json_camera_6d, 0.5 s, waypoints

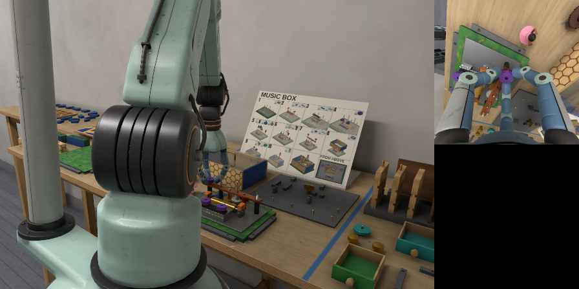R -21 97 980, -1 95 30, 66 -22 72, 22, tips 0 -19 147, 16 10 146, -17 9 146. Base. Camera 466, 1 -95 -30
{"arm": {"position": [-0.021, 0.097, 0.980], "rotation": [-0.749, -0.211, 0.628, 0.663, -0.219, 0.716], "gripper": 0.022, "thumb": [0.000, -0.019, 0.147], "index": [0.016, 0.010, 0.146], "middle": [-0.017, 0.009, 0.146]}, "base": [0.000, 0.000, 0.000]}

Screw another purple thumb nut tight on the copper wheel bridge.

{"arm": {"position": [-0.022, 0.093, 0.979], "rotation": [-0.996, 0.033, -0.081, -0.088, -0.289, 0.953], "gripper": 0.030, "thumb": [0.000, -0.022, 0.146], "index": [0.020, 0.011, 0.146], "middle": [-0.021, 0.011, 0.146]}, "base": [0.000, 0.000, 0.000]}
